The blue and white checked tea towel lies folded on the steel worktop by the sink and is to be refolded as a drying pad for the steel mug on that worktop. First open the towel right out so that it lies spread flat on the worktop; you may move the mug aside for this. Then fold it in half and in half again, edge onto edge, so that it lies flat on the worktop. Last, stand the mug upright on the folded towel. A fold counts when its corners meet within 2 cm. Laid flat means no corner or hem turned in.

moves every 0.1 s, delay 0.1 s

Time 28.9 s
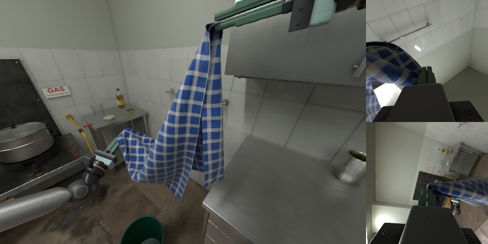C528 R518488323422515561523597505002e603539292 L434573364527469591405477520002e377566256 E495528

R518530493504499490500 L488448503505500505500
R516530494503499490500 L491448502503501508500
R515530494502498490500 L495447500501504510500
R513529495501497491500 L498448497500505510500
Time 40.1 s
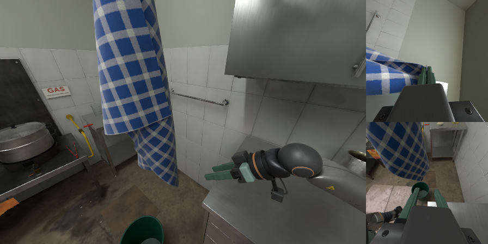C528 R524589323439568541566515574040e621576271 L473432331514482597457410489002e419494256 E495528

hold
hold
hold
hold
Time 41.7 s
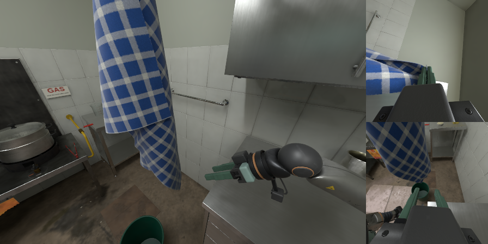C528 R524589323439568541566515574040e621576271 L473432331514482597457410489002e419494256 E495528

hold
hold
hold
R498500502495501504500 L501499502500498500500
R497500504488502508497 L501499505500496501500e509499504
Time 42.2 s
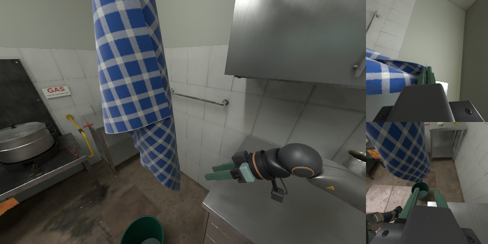C528 R524589323438567540566516574040e621576271 L473431331513482597457410489002e420494256 E495528

R496501506482503513500 L502499508500493501500e515499508
R493501507477503517500 L501499511500491501500e520499509
R489502506472504519500 L502499512500490501500e523497506
R486501503471506520500 L502499511500490501500e523497505
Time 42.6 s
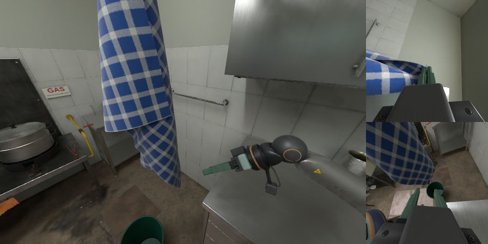C528 R521589326425562523561551560037e619579272 L474431335503482598460410485002e426494259 E495528

R487501500471510520500 L501499508500492500500e518499505
R491501499471513519500 L501499505500495500500e512501505
R492500498470515519500 L500499503500497500500
R492501498471515519500 L500500503500497500500
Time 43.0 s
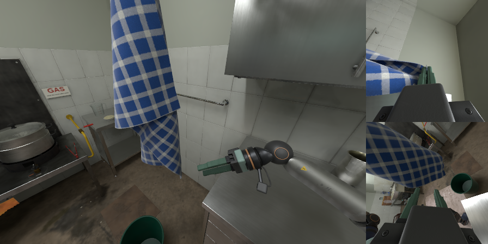C528 R516590326411545512546587519037e617585272 L474431338492483598463409481002e434493261 E495528

R491501496471515519500 L500499503501497500500
R491500496470515519500 L502499503501497501500
R491500496470515519500 L501499503500497501500
R490501496471514519500 L500499503500497500500
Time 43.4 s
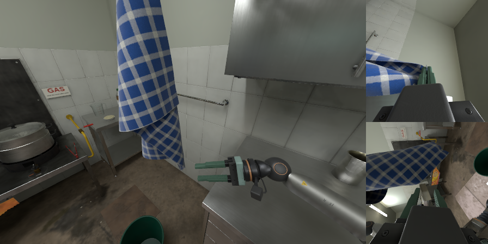C528 R512590325405525518518593469037e618589265 L475431340488482598464409479002e437493261 E495528

R489502495470514519500 L500500503500497500500
R490501496471514518500 L500500503500497500500
R490501496471515518500 L501499503500497500500
R489501495472515518500 L501499503500497500500
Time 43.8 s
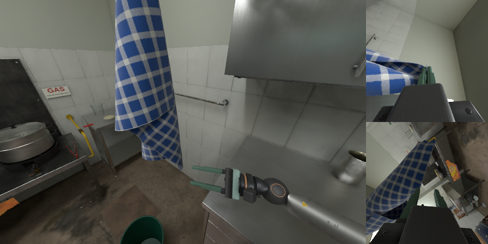C528 R508591323406509532483570431037e620591259 L475430341484483597465409478002e441493261 E495528

R491499495475512516500 L501500503500497501500
R493499497479510514500e503479516 L500500503500497501500
R494501498481510512500e499490513 L500500503500498500500
R494502498481510511500e496500510 L501500502500498500500
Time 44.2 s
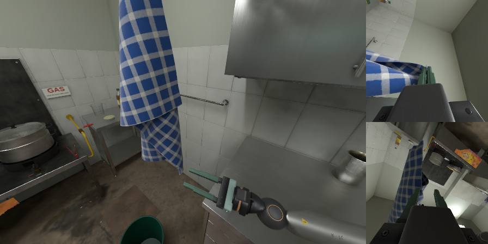C528 R504591321412501547456535417037e622583264 L475430342480483596467409477002e445493261 E495528

R494502498481509512500e494505509 L500500502
R495502498486507509500e494506507 L500499502500499500500
R497500498492504505500e496504503 L500500501500499500500
R498500499494503503500 L501500500
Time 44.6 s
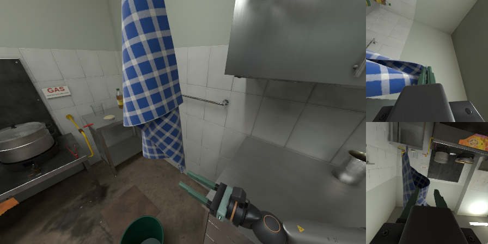C528 R502592320418501558443507418037e620584268 L475430343478483596467409476002e447493261 E495528

R498500499495502503500
R499500500497501502500 L500500501
hold
R500500500
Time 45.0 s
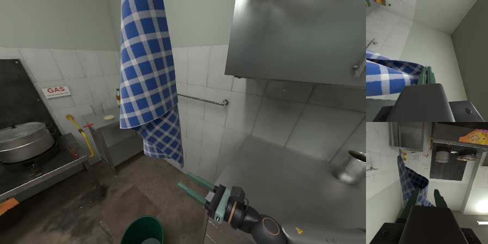C528 R501592320420502559441500420037e618585268 L475430343477483596467409476002e447493261 E495528

hold
hold
hold
hold
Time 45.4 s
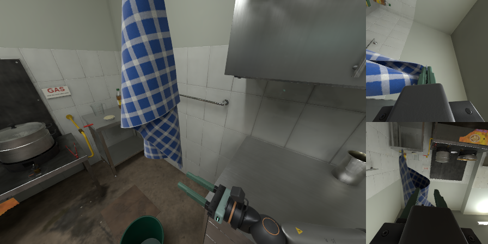C528 R501592320420502559441500420037e618585268 L475430343477483596467409476002e447493261 E495528

hold
hold
hold
hold
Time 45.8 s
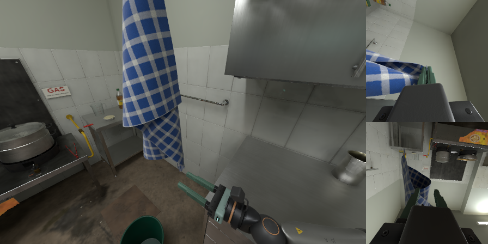C528 R501592320420502559441501420037e618585268 L475430343477483596467409476002e447493261 E495528

hold
hold
hold
hold
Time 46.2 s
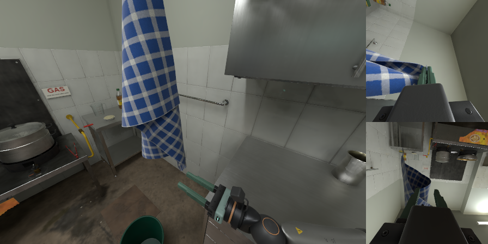C528 R501592320420502559441501420037e618585268 L475430343477483596467409476002e447493261 E495528

hold
hold
hold
hold
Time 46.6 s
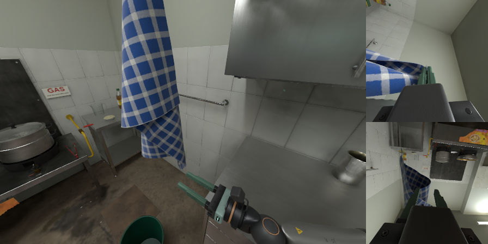C528 R501592320420502559441501420037e618585268 L475430343477483596467409476002e447493261 E495528

hold
hold
hold
hold
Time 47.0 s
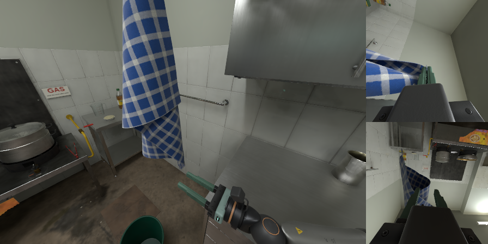C528 R501592320420502559441501420037e618585268 L475430343477483596467409476002e447493261 E495528

hold
hold
hold
hold
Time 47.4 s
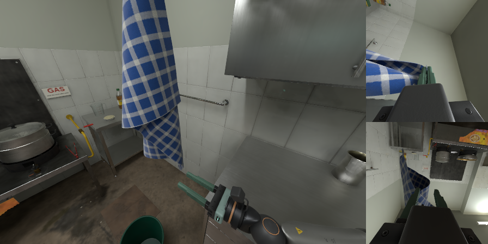C528 R501592320420502559441501420037e618585268 L475430343477483596467409476002e447493261 E495528

hold
hold
hold
hold
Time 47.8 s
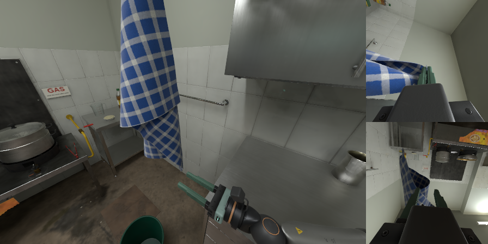C528 R501592320420502559441501420037e618585268 L475430343477483596467409476002e447493261 E495528

hold
hold
hold
hold
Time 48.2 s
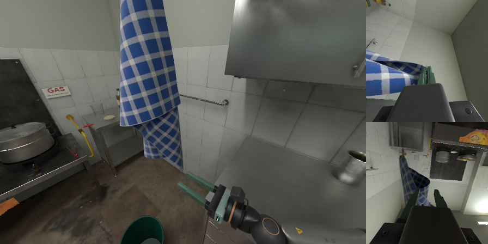C528 R501592320420502559441501420037e618585268 L475430343477483596467409476002e447493261 E495528

hold
hold
hold
hold
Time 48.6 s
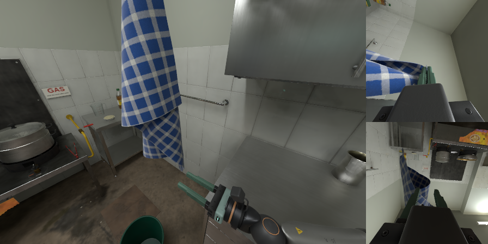C528 R501592320420502559441501420037e618585268 L475430343477483596467409476002e447493261 E495528

hold
hold
hold
hold
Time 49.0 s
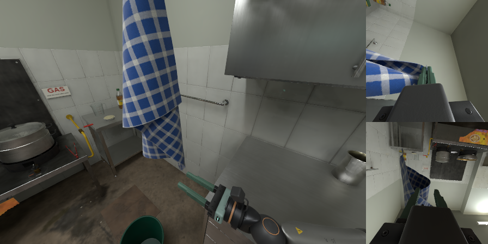C528 R501592320420502559441501420037e618585268 L475430343477483596467409476002e447493261 E495528

hold
hold
hold
hold
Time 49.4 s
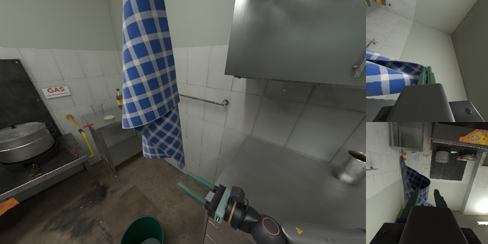C528 R501592320420502559441501420037e618585268 L475430343477483596467409476002e447493261 E495528

hold
hold
hold
hold
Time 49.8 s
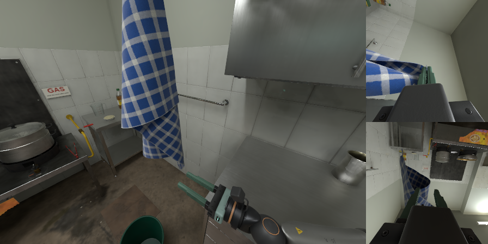C528 R501592320420502559441501420037e618585268 L475430343477483596467409476002e447493261 E495528

hold
hold
hold
hold
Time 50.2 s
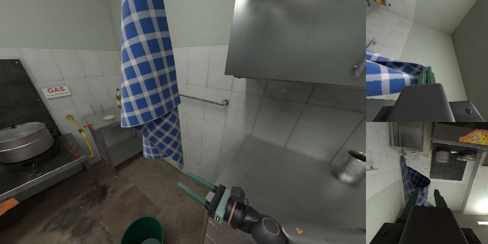C528 R501592320420502559441501420037e618585268 L475430343477483596467409476002e447493261 E495528

hold
hold
hold
hold
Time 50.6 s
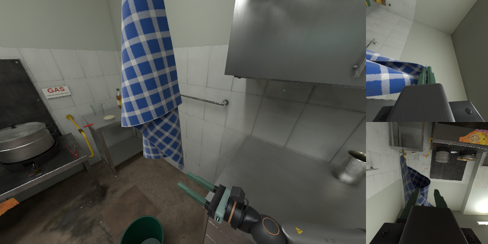C528 R501592320420502559441501420037e618585268 L475430343477483596467409476002e447493261 E495528

hold
hold
hold
hold
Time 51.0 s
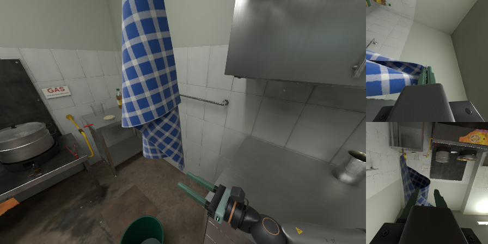C528 R501592320420502559441501420037e618585268 L475430343477483596467409476002e447493261 E495528

hold
hold
hold
hold
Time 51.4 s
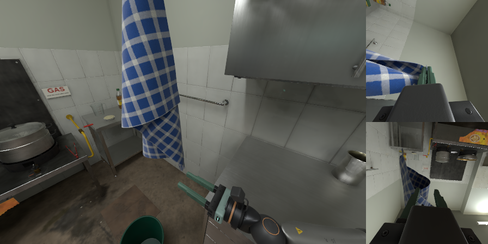C528 R501592320420502559441501420037e618585268 L475430343477483596467409476002e447493261 E495528

hold
hold
Re500495504
Re501488509
Re501485511
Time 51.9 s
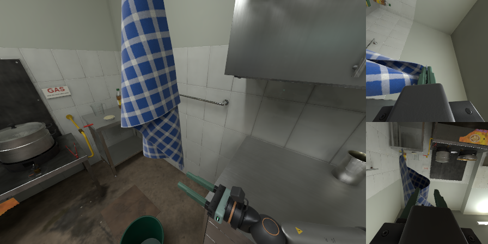C528 R501592320420502559441501420037e618585269 L475430343477483596467409476002e447493261 E495528

Re500485510
Re499484511
Re499483511
Re498484511
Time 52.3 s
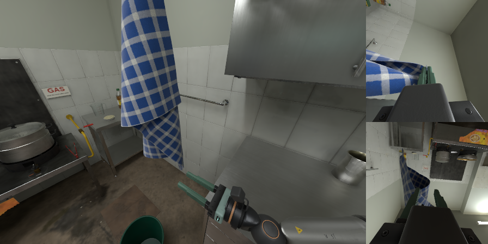C528 R501592320420502560440501420037e618578274 L475430343477483596467409476002e448493261 E495528

Re497484511
Re497482512
Re496481512
R500501500e496481512
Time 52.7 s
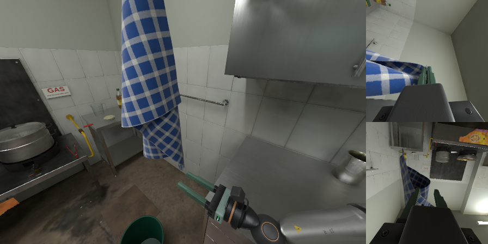C528 R501592320420502560440501420037e617570279 L475430343477483596467409476002e448493261 E495528

Re493481513
Re492480513
Re495485509
hold
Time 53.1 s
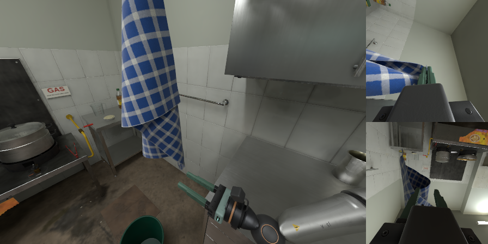C528 R501592320420501559441501420037e614562284 L475430343477483596467409476002e448493261 E495528

hold
hold
hold
hold
R501500500
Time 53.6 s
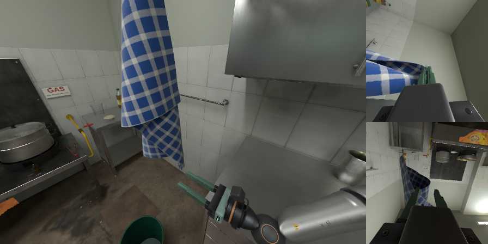C528 R501591320420502559441501420037e614560285 L475430343477483596467409476002e448493261 E495528

R500500500500500502497
R499499501500500507500e500514498
R498499502501501513497
R497499503502501519500
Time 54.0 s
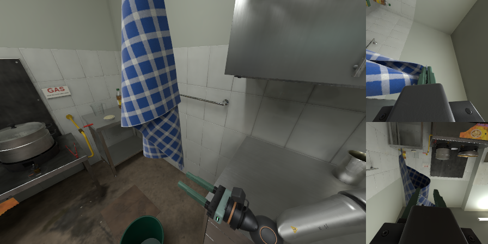C528 R501592320420496560440496420033e614563285 L475430343477483596467409476002e448493261 E495528

R496499504502501522500
R496499504502501523500
R497499503502500524497
R497499503503500523500
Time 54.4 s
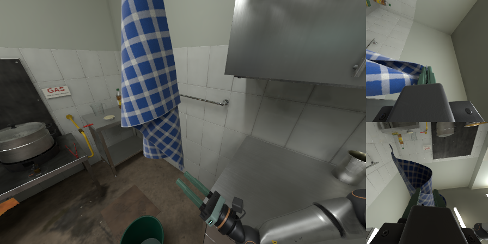C528 R499591322427468560444479420030e608577287 L475430343477483596467409476002e448493261 E495528

R497499503502501523500
R496499503502501523500e469528508
R497499503502501521500
R498499503501501515500
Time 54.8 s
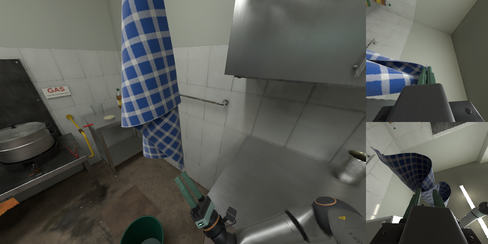C528 R497591323443443559453464419030e596589291 L475430343477483596467409476002e448493261 E495528

R499500501501500509497
hold
hold
hold
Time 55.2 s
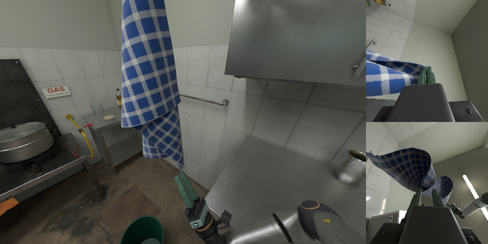C528 R497591324450436558458460419027e589595291 L475430343477483596467409476002e448493261 E495528

hold
hold
hold
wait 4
R496497511500500500505
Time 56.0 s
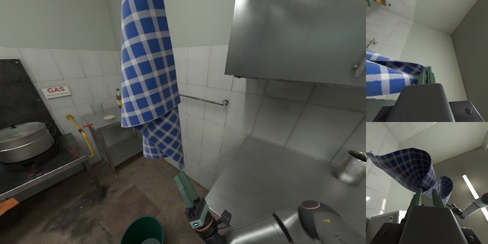C528 R497591324450436558458460419027e589595291 L475430343477483596467409476002e448493261 E495528

R492493521500500500507
R490490522
R490488519
R490487516e492492509
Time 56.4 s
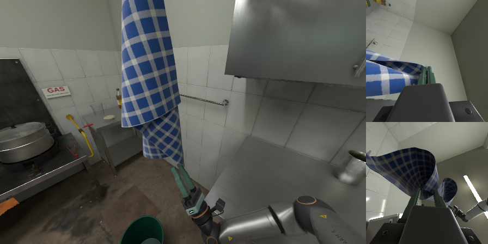C528 R494587332450436558458460419034e587593293 L475430343477483596467409476002e448493261 E495528

R490485515e493491509
R490486514e494492507
R492486512
R495492506
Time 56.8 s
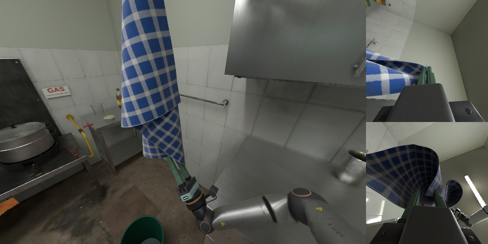C528 R489581338450436558458459419034e584590297 L475430343477483596467409476002e448493261 E495528

hold
R500500500
hold
hold
hold
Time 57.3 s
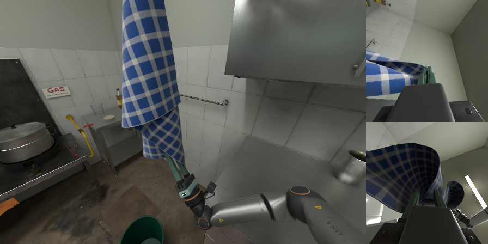C528 R488580339450436558458459419034e583589298 L475430343477483596467409476002e448493261 E495528

hold
hold
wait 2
R502502498500500500490
R504503496500500500466
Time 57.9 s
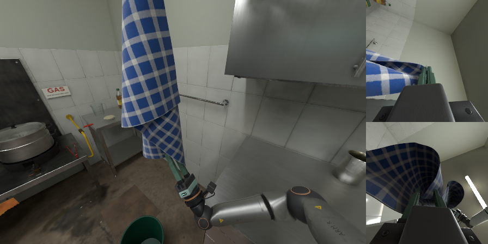C528 R489580339450436558458459419034e583589298 L475430343477483596467409476002e448493261 E495528

R504502497
hold
hold
hold
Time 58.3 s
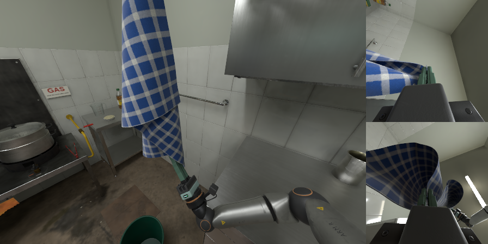C528 R490581338450436558458459419002e584589297 L475430343477483596467409476002e448493261 E495528

hold
hold
hold
hold
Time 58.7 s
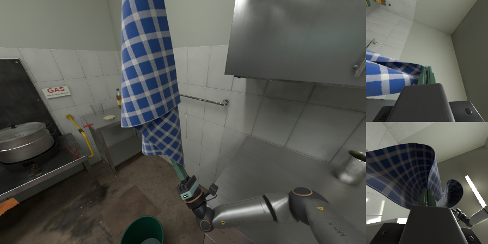C528 R490580338450436558458459419002e584589297 L475430343477483596467409476002e448493261 E495528

hold
hold
hold
hold
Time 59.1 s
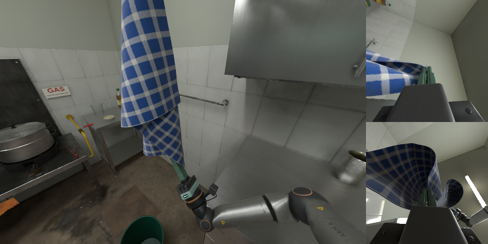C528 R490580338450436558458459419002e584589297 L475430343477483596467409476002e448493261 E495528

hold
R498500500
R489501501499499498500 L503503502500502499500
R477503501497498495500 L507507505499505498500
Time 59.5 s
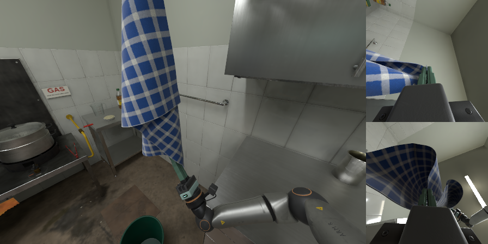C528 R489581338450436558458459419002e584589297 L475430343478483596467409476002e448493261 E495528

R466504502496497493500 L511511507498507497500
R457504503495497491500e476496510 L514513508497509496500
R455505503495496491500e473495510 L515513509497510496500
R454506503495496491500e473495508 L515513509497510496500
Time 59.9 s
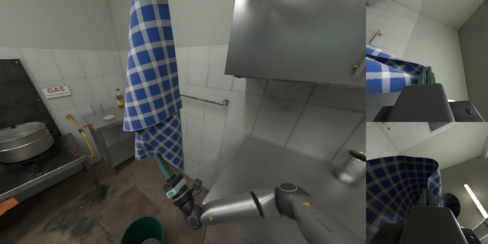C528 R473582339441446560457459420002e576589300 L481435347488487598460410483002e445494264 E495528

R454505503495496490500e472494508 L515514509497511496500
R454505503495496490500e472493507 L514514510497511496500
R454505502495496490500e471493505 L511514511497511496500
R455506499495496490500e472492504 L511514512497511495500
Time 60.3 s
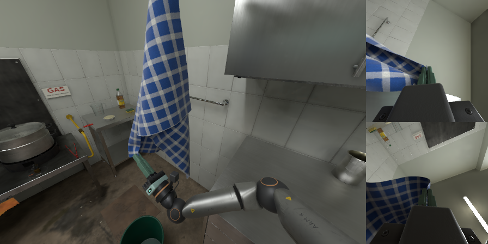C528 R453584341431459559456459420002e563587303 L487441351503492600453412494002e442497268 E495528

R464509487496495488500 L508519518496513492500
R477512475497496486500 L506522524496515490500
R496513466499497487500 L500521526497513490500
R512513462502498490500e515497501 L493518525497510491500e483517514
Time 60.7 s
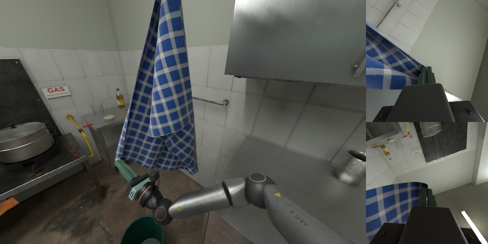C528 R439588333421475557453463419002e555584304 L490450360522496597443419510002e436503275 E495528

R521512461503499492500e518498501 L490515524497509491500e484516512
R521510463502499493500e516500500 L489513523498508491500e487516511
R517508470502499494500e513501499 L490511519499506493500
R512506479501499496500e508501499 L493507512499504495500
